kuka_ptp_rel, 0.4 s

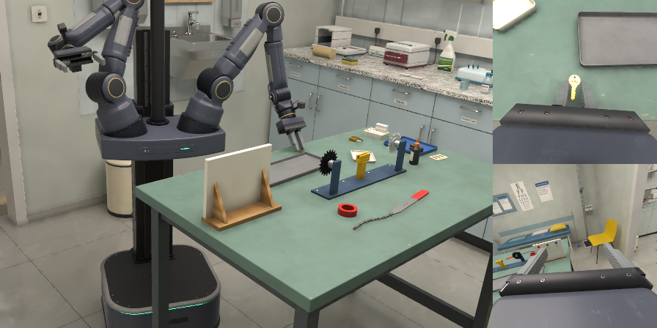R joints 57 -45 -22 145 67 81 67, 251 -283 361, 96 27 -7, 26 -96 -12, 110. L joints 107 21 22 131 96 27 14, 198 512 16, 57 19 -80, 31 -95 0, 22. Torso joints 540. Base. Camera 2004 -383 712, -87 33 -36, 33 94 6

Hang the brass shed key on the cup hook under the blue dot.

L: GRIP(0.0)
